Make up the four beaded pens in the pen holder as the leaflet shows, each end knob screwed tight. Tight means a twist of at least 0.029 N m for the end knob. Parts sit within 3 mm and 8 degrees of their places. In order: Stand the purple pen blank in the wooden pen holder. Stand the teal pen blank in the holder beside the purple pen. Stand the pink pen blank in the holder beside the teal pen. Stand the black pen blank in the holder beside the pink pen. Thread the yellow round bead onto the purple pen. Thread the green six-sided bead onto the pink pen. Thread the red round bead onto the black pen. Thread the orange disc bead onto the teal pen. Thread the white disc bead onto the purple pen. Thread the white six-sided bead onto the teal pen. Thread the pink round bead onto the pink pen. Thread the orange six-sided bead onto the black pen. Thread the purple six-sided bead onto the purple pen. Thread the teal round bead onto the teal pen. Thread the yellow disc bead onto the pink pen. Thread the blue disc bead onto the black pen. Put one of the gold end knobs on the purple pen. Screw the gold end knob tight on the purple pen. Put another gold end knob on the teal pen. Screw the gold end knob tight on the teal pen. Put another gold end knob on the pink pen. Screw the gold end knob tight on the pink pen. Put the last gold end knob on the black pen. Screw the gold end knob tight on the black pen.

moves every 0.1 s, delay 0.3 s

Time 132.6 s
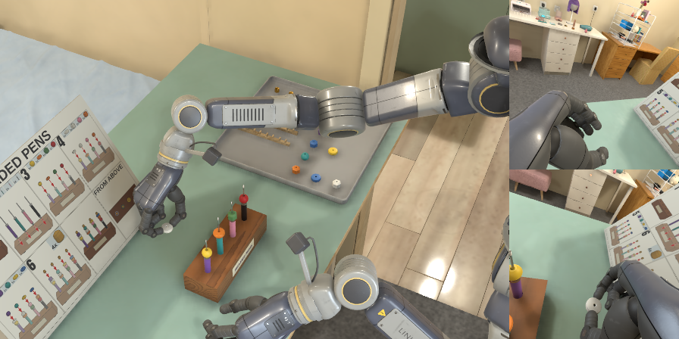C544 R456754470513598484424500436008t518531607i518562608m506544567r490541560l479540554e543717512 L484738407432557546556500583025t515473624i521434625m504433625r488433622l473431609e590758376

R519480487500512500500
R526493482500516500500
R530500479500517499500
R531502479499518499500e513519504
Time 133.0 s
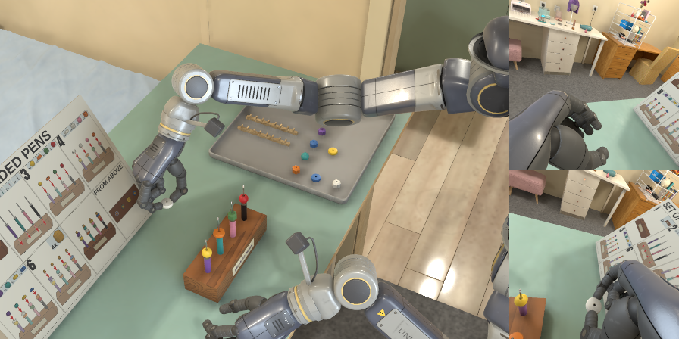C544 R458737468513598484421500439008t518531607i518562608m506544567r490541560l479540554e541712515 L484738407432557546556500583025t515473624i521434625m504433625r488433622l473431609e590758376

R529502479499518500500t500501499e511515502
R523503483500514500500r500501499
R516502488500509499500t500503498i501495498m500500499
R508501494500505499500l500501499
